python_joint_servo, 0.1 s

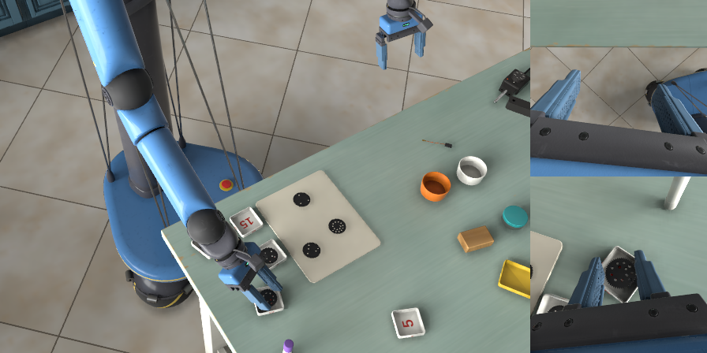R joints 13 14 55 32 -33 133, 629 -275 35, 67 15 -73, 21 -98 0, 41. L joints 30 4 99 9 -91 124, 468 402 150, 25 -3 -97, -44 -89 -9, 94. Torso joints 845. Base. Camera 989 -751 1342, -36 44 -82, 74 67 3
right.servo_j([0.226, 0.252, 0.954, 0.562, -0.579, 2.326])
right.gripper.move(0.041)
left.servo_j([0.526, 0.077, 1.723, 0.151, -1.590, 2.169])
left.gripper.move(0.094)
torso.move(0.845)
base.move(0.000, 0.000, 0.000)

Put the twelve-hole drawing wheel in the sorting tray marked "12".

right.servo_j([0.225, 0.252, 0.953, 0.561, -0.578, 2.326])
right.gripper.move(0.037)
left.servo_j([0.526, 0.077, 1.722, 0.151, -1.589, 2.169])
